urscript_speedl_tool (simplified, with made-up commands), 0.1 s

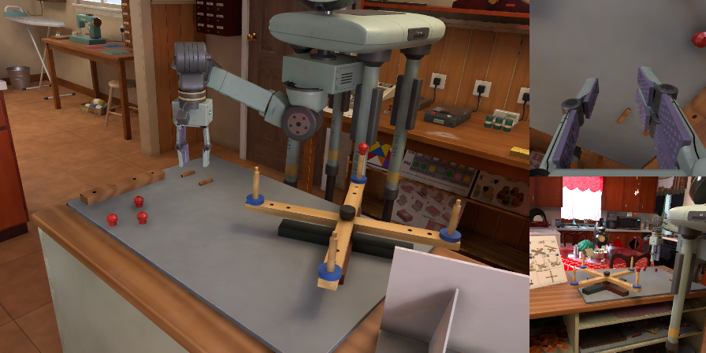R -158 411 1011, 1 100 1, -99 1 17, 43. Base. Camera 556, 2 41 91, 100 -4 0

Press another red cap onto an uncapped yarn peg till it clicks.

speedl(in_tool([0.060, 0.220, 0.054, 0.00, 0.00, 0.00]), a=5)
rq_move(163)
set_base([0.000, 0.000, 0.00])
